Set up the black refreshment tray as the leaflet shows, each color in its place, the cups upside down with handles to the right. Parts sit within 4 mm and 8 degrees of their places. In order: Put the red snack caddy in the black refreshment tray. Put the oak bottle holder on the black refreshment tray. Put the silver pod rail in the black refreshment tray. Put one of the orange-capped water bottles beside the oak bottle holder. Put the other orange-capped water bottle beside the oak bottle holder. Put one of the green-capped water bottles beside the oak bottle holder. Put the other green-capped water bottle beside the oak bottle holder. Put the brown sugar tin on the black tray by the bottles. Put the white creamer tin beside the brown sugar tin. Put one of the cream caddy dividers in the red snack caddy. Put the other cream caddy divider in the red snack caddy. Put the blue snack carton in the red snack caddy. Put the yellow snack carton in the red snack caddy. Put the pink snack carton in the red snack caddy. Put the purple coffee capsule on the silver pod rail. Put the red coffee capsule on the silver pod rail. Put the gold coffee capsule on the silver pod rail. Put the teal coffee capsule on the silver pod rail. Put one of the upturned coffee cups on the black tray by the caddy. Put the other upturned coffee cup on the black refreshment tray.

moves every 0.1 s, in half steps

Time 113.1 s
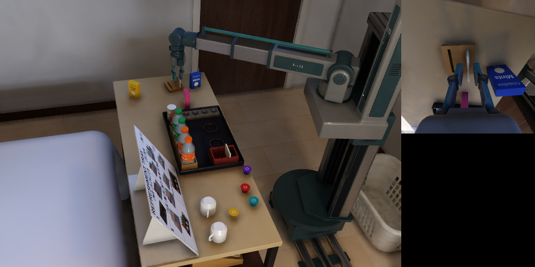C541 R478794696500600500591500541022e502737688

hold
R500500500500500500478
hold
hold
hold
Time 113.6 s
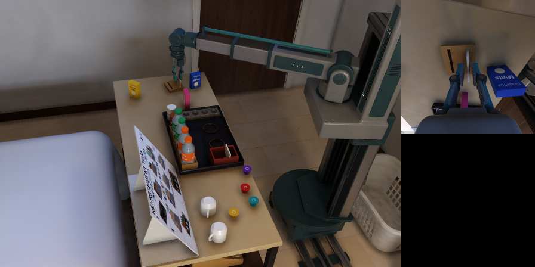C541 R478794696500600500591500541011e502737688

hold
hold
hold
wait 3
R500484500
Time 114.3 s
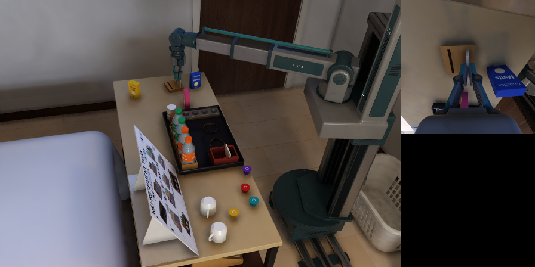C541 R478794696500600500591500541004e502737688

R502464498
R506430489
R510406473500502500500
R518396444
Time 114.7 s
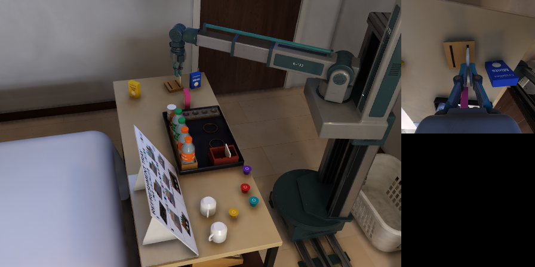C541 R479786695500600500591500541004e502730687

R528400417500504500500
R538416390500504500500
R544434375500506500500
R550454364
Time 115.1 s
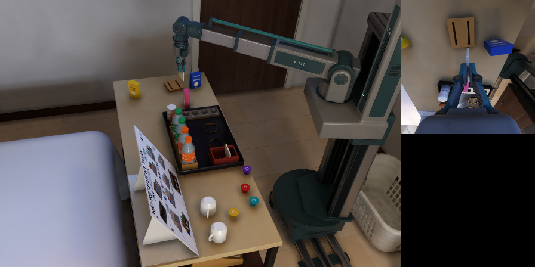C541 R484772680500600500592500539004e508718674

R550466360500506500500
R551478358
R551484356498506500500
R551492356
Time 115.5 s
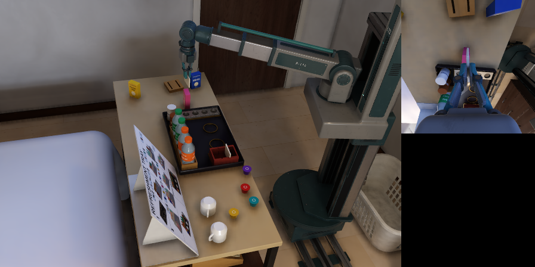C541 R491768661499600501593500537004e516714654

R551496354498506500500
R551502354
R551504354500506500500
R551508356498506498500
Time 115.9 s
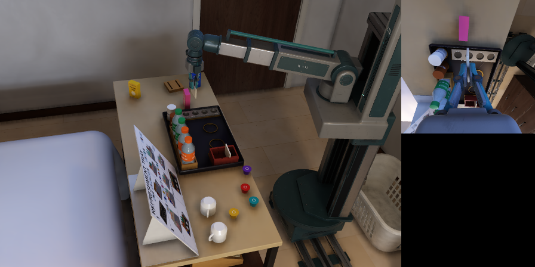C541 R500767636499600501594500534004e525714635

R551510356498506498500
R551512356498506500500
R551512356
R553514356500506500500
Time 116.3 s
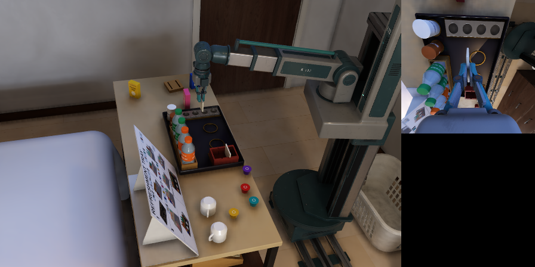C541 R507768617500600500595500531004e532716617

R553514356
R551514356498506500500
R551514356498506500500
R551516356498506500500
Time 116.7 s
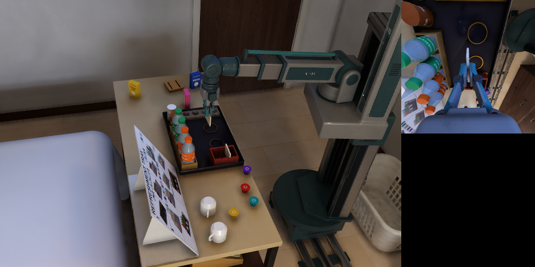C541 R516771592500600501596500528004e540718598

R551518356
R551524358498504500500
R547532367498504500500
R538542390498504500500
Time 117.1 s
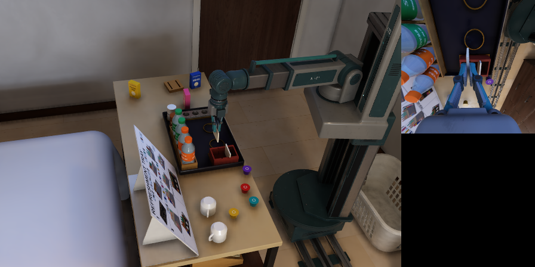C541 R523774572500600500597500526004e546721580

R530548417
R517542450
R510530475500502500500
R503516490
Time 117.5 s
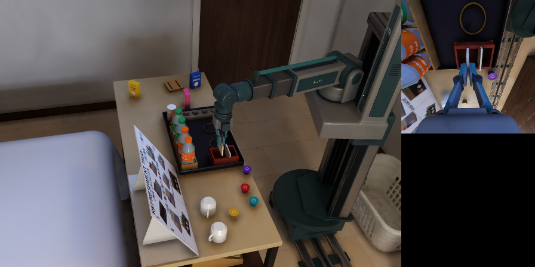C541 R527780559500600500597500524004e549726571

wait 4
R500500500
hold
hold
R500504498
R500506498
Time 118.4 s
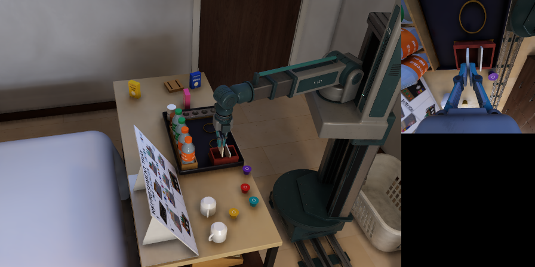C541 R527782559500600500597500524004e549727571

R500510498
R500512500
R500514500
R500514500
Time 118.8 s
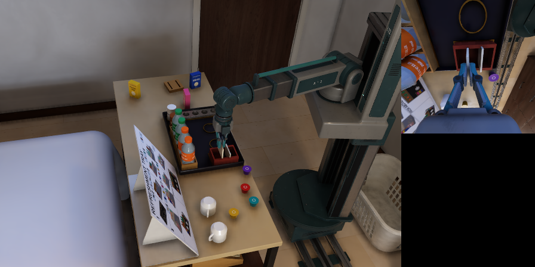C541 R528783559500600500597500524004e549728571

R500510500
R500506500
hold
hold
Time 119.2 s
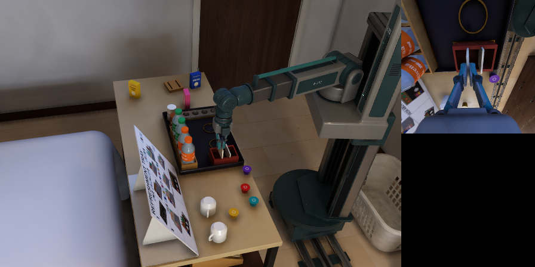C541 R527785559500600500597500524004e549729571

hold
R500512500
R500526500
R500536500
R500540500
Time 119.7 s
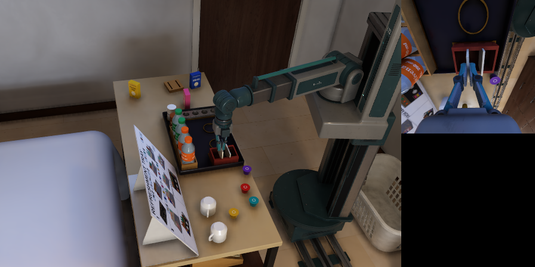C541 R527788559500600500597500524004e549732571

R500532500
R500522500
hold
R500506500
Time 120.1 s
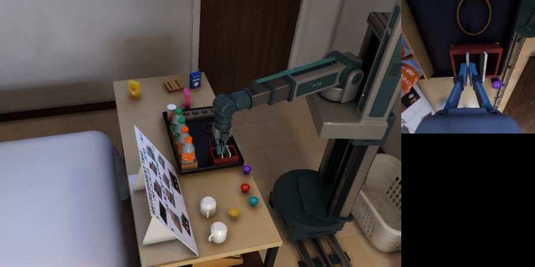C541 R527792559500600500597500524004e549735571

hold
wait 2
R500502500500500500511
hold
hold
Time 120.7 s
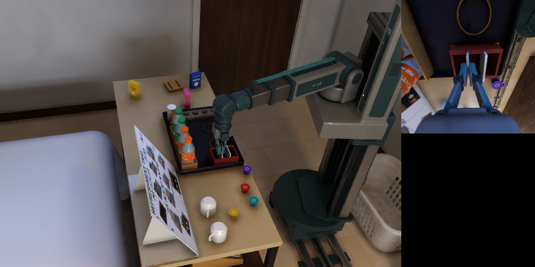C541 R527792559500600500597500524004e549736571

hold
hold
hold
hold
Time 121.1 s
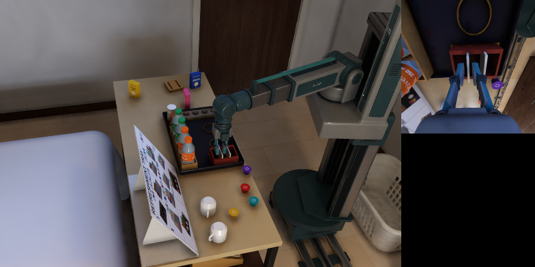C541 R527792559500600500597500524017e549736571

hold
hold
R500480500500500500540
R499460506500500500540
R494438531500498500540
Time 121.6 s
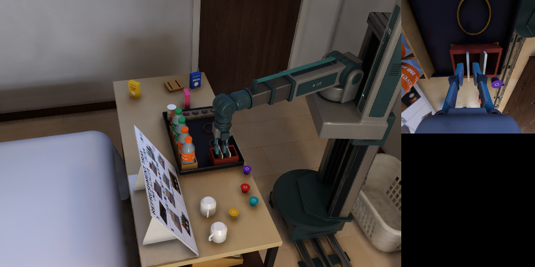C541 R527790559500600500597500524023e549734571

R489430565500496500540
R482440600500494500540
R478456624500494500528
R474474640500492500500
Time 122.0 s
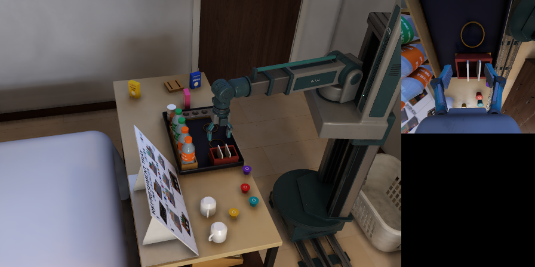C541 R525781571500600500597500526075e548726581

R473486646500492500500
R473490648500492500500
R473494648502492500500
R473494648502492500500
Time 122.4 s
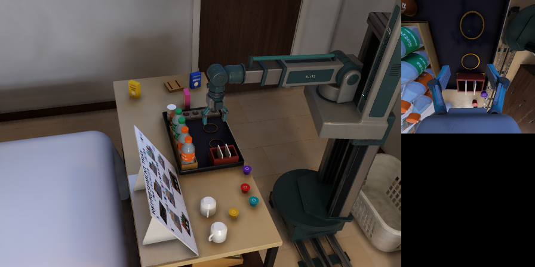C541 R521779593500600499595500530076e545724601

R473494648502492500500
R473494648502492500500
R473492648502492500500
R473494648502492500500
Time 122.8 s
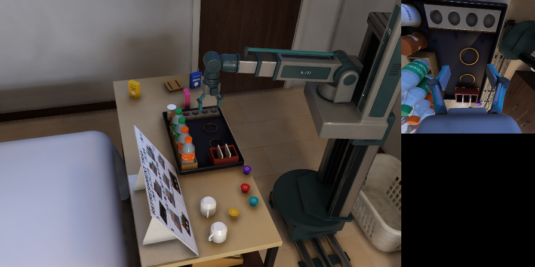C541 R516778616500600500594500534076e541723619

R473492648500492500500
R473494648500492500500
R473492648500492500500
R473494648502492500500
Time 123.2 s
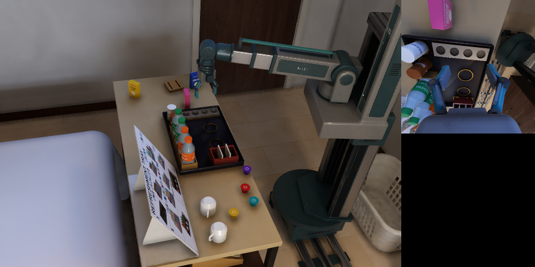C541 R512777639500600499592500538076e537723638

R473494648502492500500
R473494648502492500500
R473494648502492500500
R473494648502492500500
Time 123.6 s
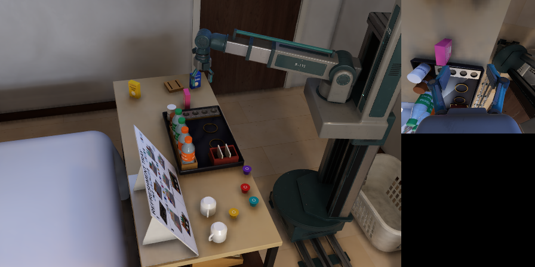C541 R507776662500600499591500542076e532722657

R473496648502492500500
R473502646502492500500
R474510638
R479524616500494500500
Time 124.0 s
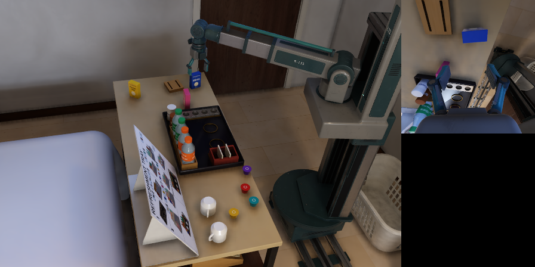C541 R503776684500600500589500546076e527721677

R483534589
R490534555
R494528529502498500500
R498516512
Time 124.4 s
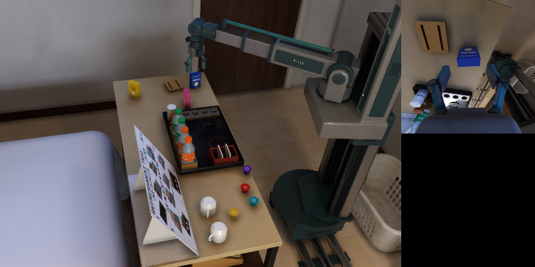C541 R501780695500600499588500548076e524725687

hold
hold
hold
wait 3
R500508500
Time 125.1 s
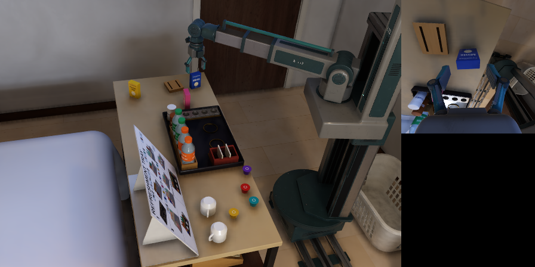C541 R501781696500600500588500548076e524726687

R500516500
R500534500
R500546500
R500544500
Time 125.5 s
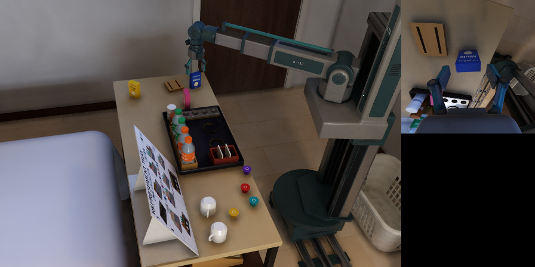C541 R501784696500600500588500548076e524730687

R500530500
R500516500
hold
hold
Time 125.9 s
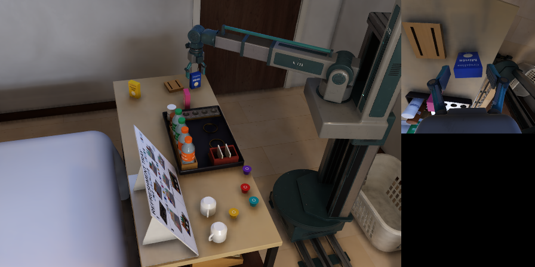C541 R501789696500600500588500548076e524733687

R500500500500500500475
hold
hold
hold
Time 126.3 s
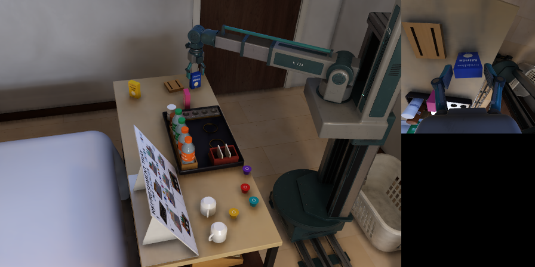C541 R501789696500600500588500548061e524733687

hold
hold
hold
hold
R501482494500502500500
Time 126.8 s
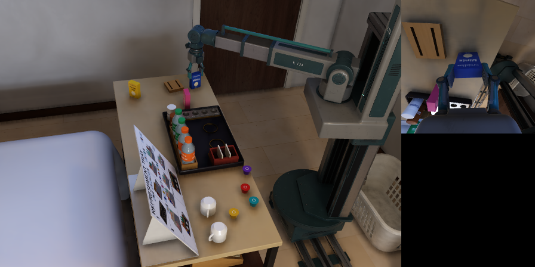C541 R501789696500600500588500548054e524733687

R504462484500506500500
R513444451500518500500
R524440417500532500500
R532448387500544500500
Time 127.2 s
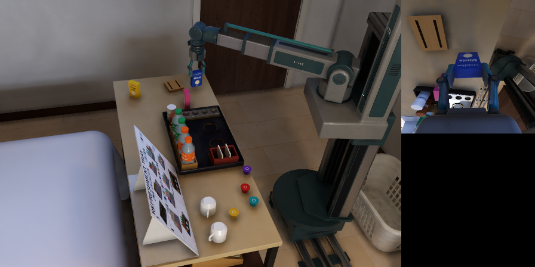C541 R503781688500600500592500539054e526727682

R539462370500550500500
R540472364500554500500
R540478362498554500500
R540482362498554500500
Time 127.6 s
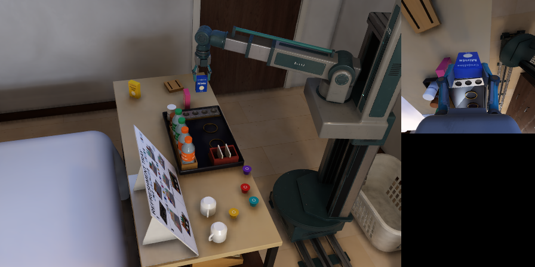C541 R508777670500600501599500515054e532723664

R540484362498554500500
R540484362500554500500
R540482360500554500500
R540482360500554500500
